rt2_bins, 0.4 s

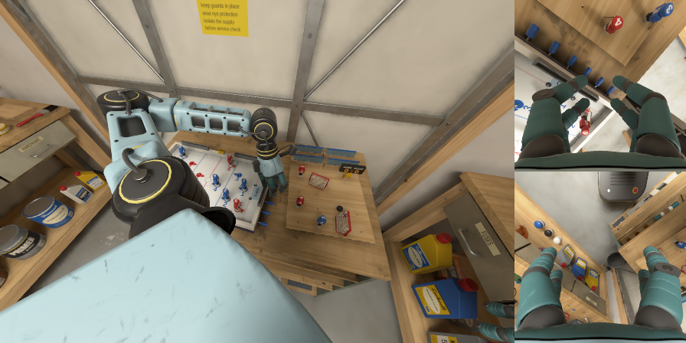R 359 -201 289, 0 0 -100, 0 100 0, 112, tips 19 -66 131, 19 66 131, -19 66 131, -19 -66 131. L 332 293 137, 3 -22 -97, -22 -95 21, 32, tips 19 24 131, 19 -24 131, -19 -23 131, -19 23 131. Base. Head 53 50. Camera 98 63 602, 38 52 -77, 80 -60 0

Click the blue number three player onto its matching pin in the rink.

0 128 128 128 128 128 128 0 128 128 128 128 128 128 128 128 128 128 128 128 158 59 116 146 173 225 183 128 128 128 128 128 128 128 128 128 128 128 128 128 128 128 128 128
